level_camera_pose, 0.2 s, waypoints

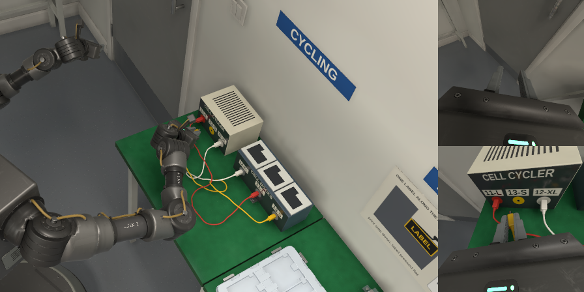R 116 1413 1132, 53 57 64, 77 1 -64, 13. L -271 1316 1423, 29 55 78, 94 0 -35, 34. Base. Camera 1486, 11 79 60, 99 -14 0
R529853533553557564577501436013 L432829606529555578594500465034 B500500500

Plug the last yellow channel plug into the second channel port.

R533856535564556553564500423000
